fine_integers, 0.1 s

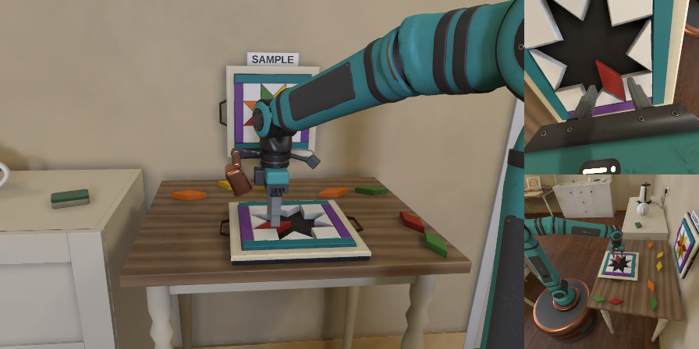R 613 49 55, 0 0 -100, -95 32 0, 54. Base. Camera -121 414 424, 86 -39 -31, -41 -91 1
61326,4888,5529,18374,-25472,-82,5401,0,0,0

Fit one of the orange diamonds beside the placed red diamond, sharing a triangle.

63758,5789,6874,18592,-25307,-87,5467,3,0,1
